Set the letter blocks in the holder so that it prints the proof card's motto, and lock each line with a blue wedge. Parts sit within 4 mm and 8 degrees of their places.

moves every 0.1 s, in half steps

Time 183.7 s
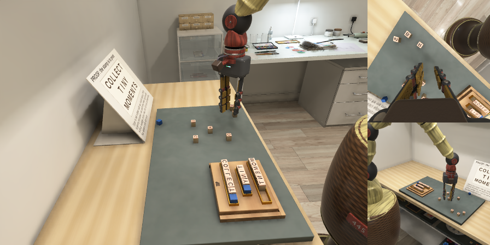C532 R537593426499600500569500427032e598449381

R494516620502536501500
R494516620502534501500
R497516606503530499500
R497514589503526499500
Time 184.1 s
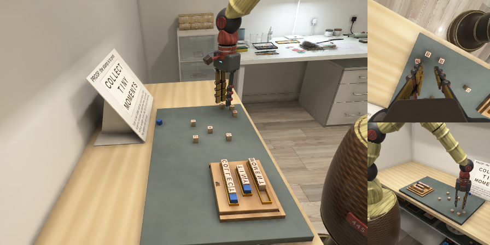C532 R536597450500600499550500413032e593457395

R497510564504520502500
R499504543504514502500
R500500521
hold
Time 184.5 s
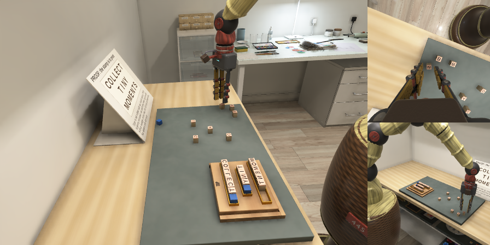C532 R536598458499600500543501410032e592460401

hold
hold
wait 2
R504496497
hold
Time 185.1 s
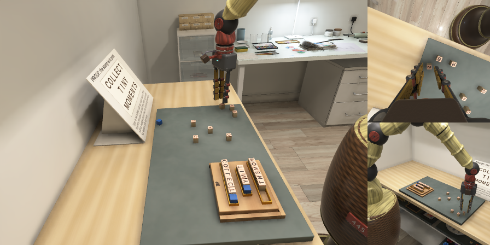C532 R536599458499600501543501410032e592460401

hold
hold
R503502499
R503510499
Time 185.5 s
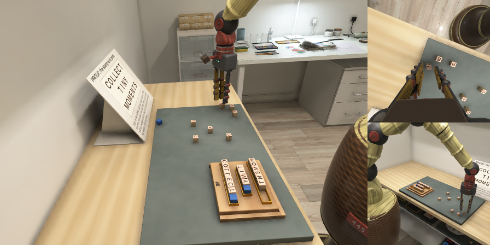C532 R536599458499600501543501410032e592460401

R503522499
R503528499
R504522497
R504512497
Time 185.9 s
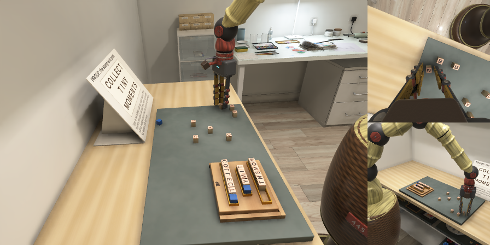C532 R536605458499600501543501410032e590463403

hold
R501498498
R500496500500500500468
hold
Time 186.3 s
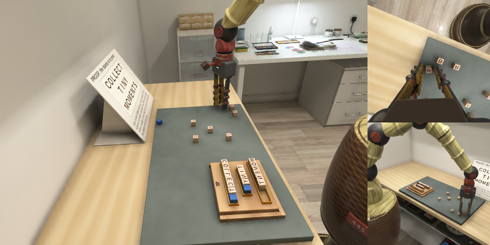C532 R535605458499600501543501410032e590464403

R503496499
hold
hold
hold
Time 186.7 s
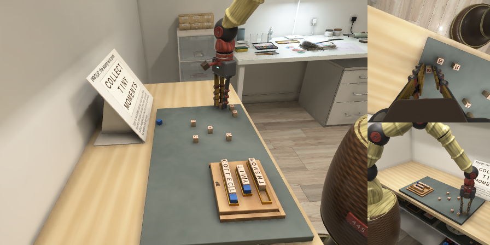C532 R536605458499600501543501410021e590464403

hold
hold
hold
hold
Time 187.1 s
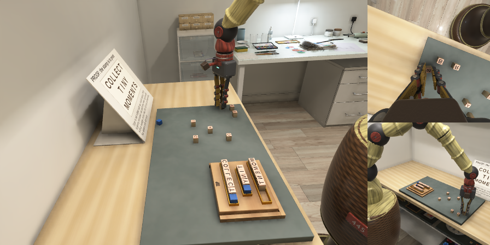C532 R536605458499600501543501410015e590464403

hold
hold
hold
hold
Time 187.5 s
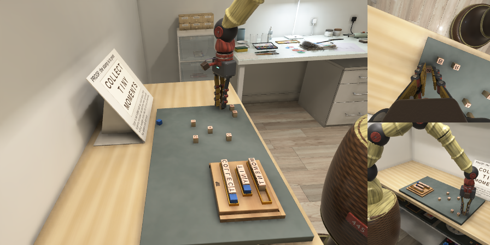C532 R536605458499600501543501410015e590464403

R503472499
R502450496
R503450486500496500500
R504472468500492500500
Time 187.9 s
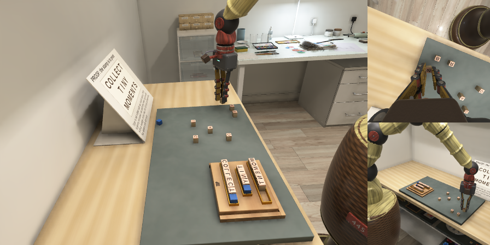C532 R536598456499600501544501410015e592460400

R505486446500486500500
R505488425500480500500
R507484404498474499500
R508478390498470499500
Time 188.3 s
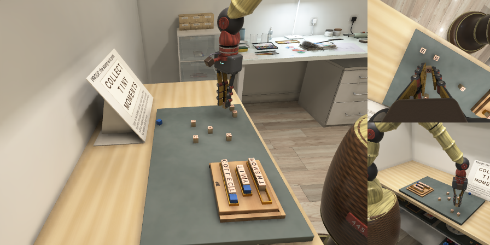C532 R536595439499600501558502418015e594454391

R507476383498468499500
R507478383497468501500
R506482385497468501500
R507484383498468499500
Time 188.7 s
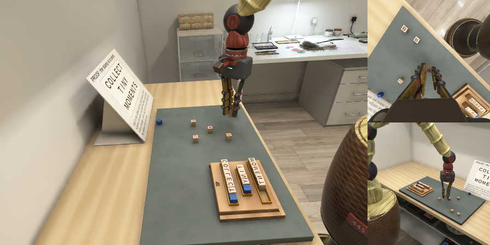C532 R537592415499600501575502434015e599447378

R507486383498468499500
R507488383497470501500
R507490383497470501500
R507492383497468501500
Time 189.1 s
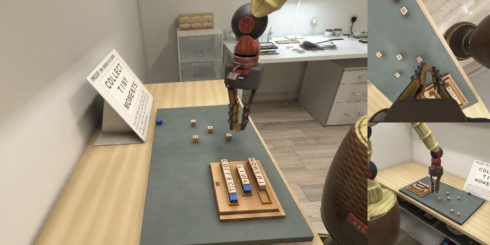C532 R538590390499600501588502452015e603443366

R507496383498468499500
R508498381496468498500
R508500381496468495500
R507502383494468490500
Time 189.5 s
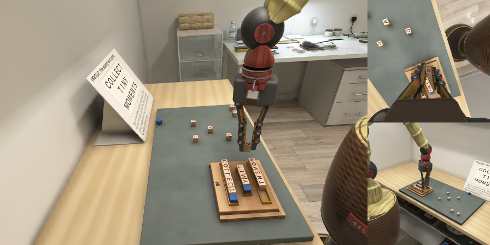C532 R539590366501600501596499474015e605441356

R507504383494468485500
R506504385494470485500
R505504395496474486500
R507502413496478486500
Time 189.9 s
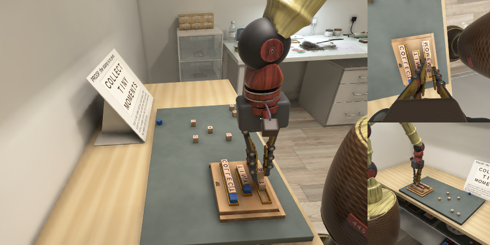C532 R540592343511599501599489494015e601442348

R505502437496482486500
R505502457496488486500
R503502479
hold
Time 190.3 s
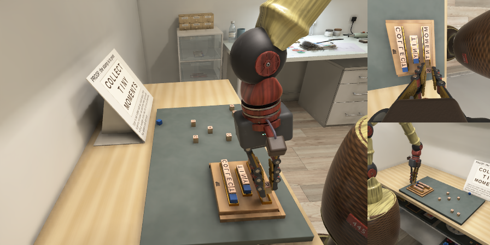C532 R541593335519598500598481501015e596445343

R502496501500500500500
hold
hold
hold
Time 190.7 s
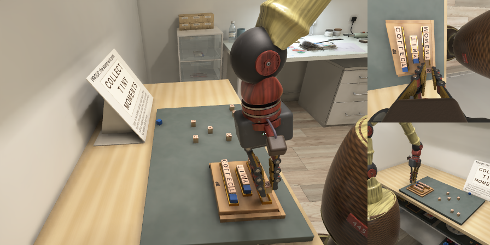C532 R541592335519598500598481502015e596445343

hold
R501498503
hold
R501498503
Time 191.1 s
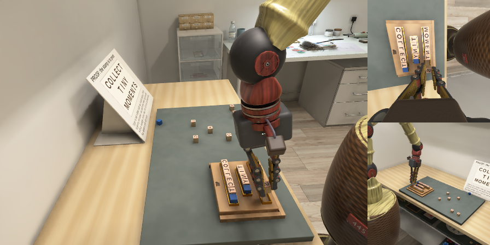C532 R541592336519598500598481502015e595445343

hold
R502498501
hold
R502504505
R501516514
R502522517
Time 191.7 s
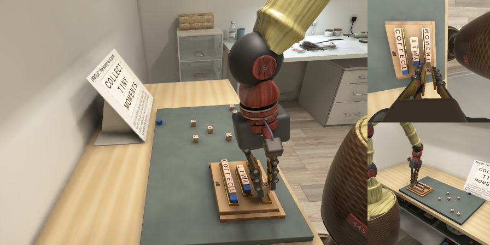C532 R541595337519598500598481501015e594446344

R502518513
R502510505
R504508502
R504506502499500506500
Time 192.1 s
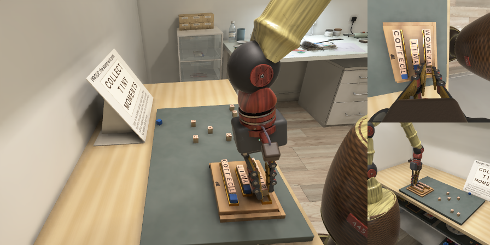C532 R541598338518598500598482502015e592447344

R505506503500500516500
R507504504499500522500
R507502504500500525500
R507500504500500521500
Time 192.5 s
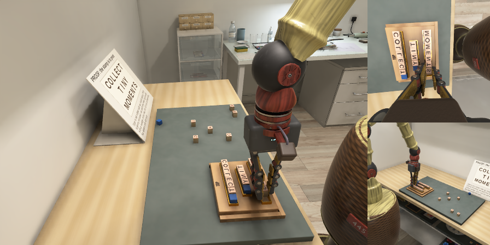C532 R542600339503600500600497502015e598445345

R504500505500500513500
hold
hold
R501498503500500500500
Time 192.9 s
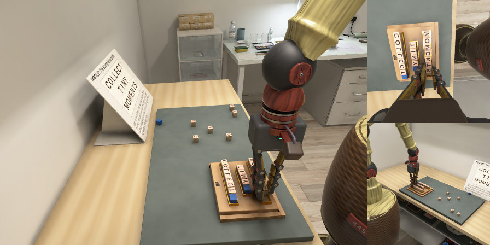C532 R542600339499600500600501502015e601444345

hold
hold
R502498501500500500510
R502498501500500500508
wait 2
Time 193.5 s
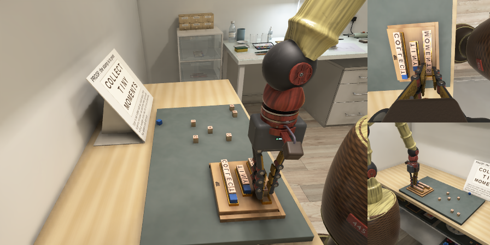C532 R542600339499600500600501502016e601444345

hold
hold
hold
hold
R502486501
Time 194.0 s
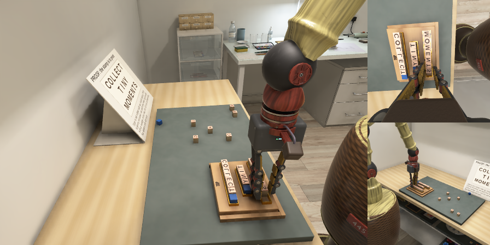C532 R542600339499600500600501502023e601444345

R502468501
R498462508500498500509
R489474519500496500500
R474488536500490500500
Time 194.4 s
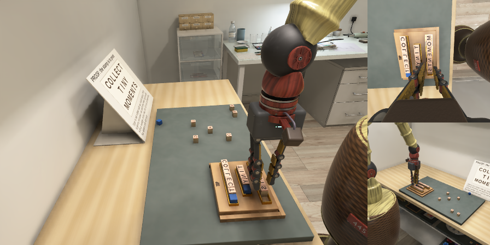C532 R541594342499600500600501504025e605442346

R460492553500486500500
R447490571500480500500
R437486586502476501500
R429486596502474501500
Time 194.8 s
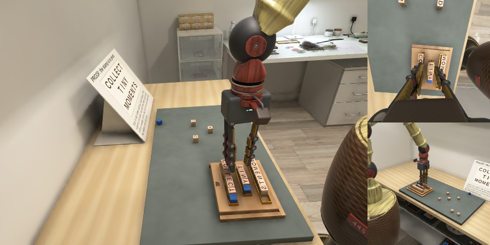C532 R529592357499600500598501519032e599444352

R427488599502474501500
R427492599502472501500
R427492597502472501500
R427494597502472501500
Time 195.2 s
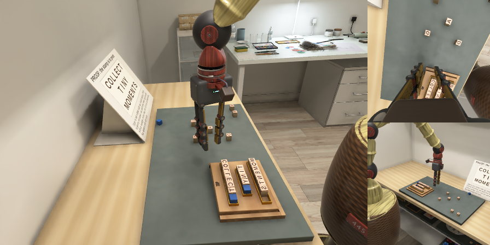C532 R513591378500600499593501538032e589448361

R427498597502474501500
R429502596502474501500
R429504596504472502500
R428508595503472504500
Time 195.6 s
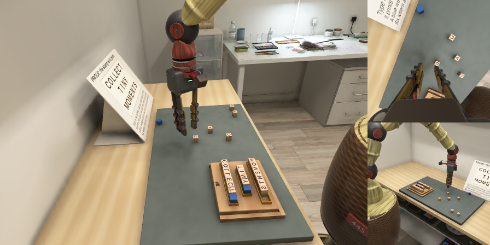C532 R498592399500600500583500555032e577457371

R428510595501472503500
R428512595502474501500
R428514595504474502500
R433516589504474502500
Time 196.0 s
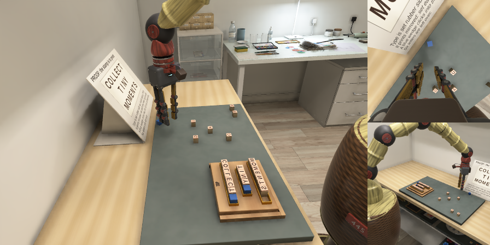C532 R482596419500600500571500570032e566469382

R443514576501476503500
R456510560501482503500
R468504542502488501500
R482500524504494502500
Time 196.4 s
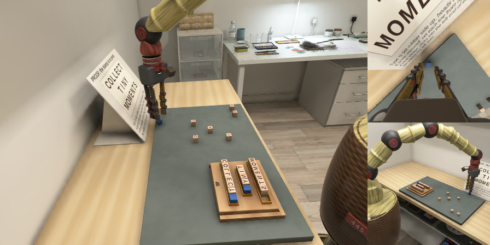C532 R473598431500600500563500578032e559481390

hold
hold
hold
hold
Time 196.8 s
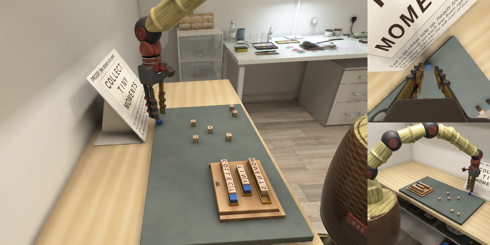C532 R473598431499600501562500578032e559482390

hold
hold
R504496497
hold
hold
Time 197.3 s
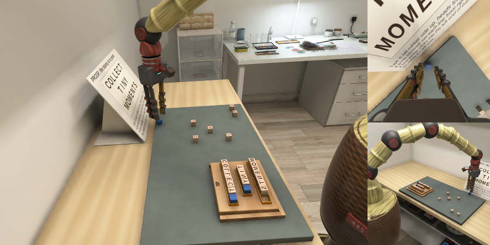C532 R473598431499600501562500578032e559482390

hold
R501502498500502500500
R501510498500504500500
R504522497
R503528499
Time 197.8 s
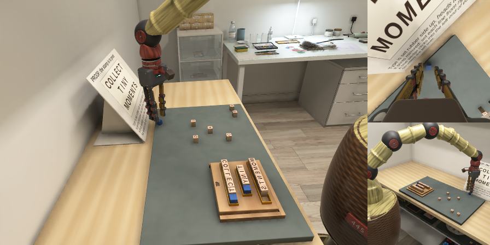C532 R473601431500600501564500577032e558483390

R503522499
R503510499
hold
hold
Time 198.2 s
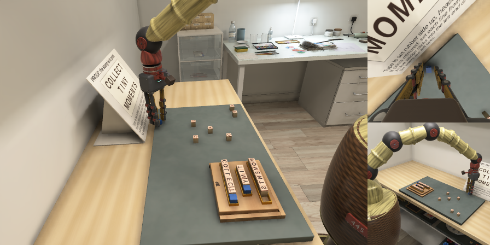C532 R473605431500600501564500577032e557485391

hold
R503496499500500500468
hold
hold
hold
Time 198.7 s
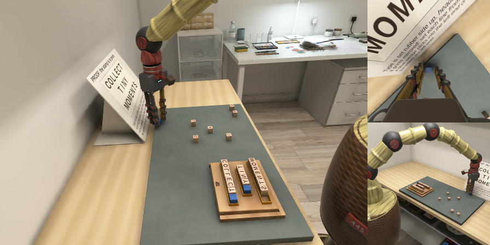C532 R473605431500600501564500577030e557485391

hold
hold
hold
hold
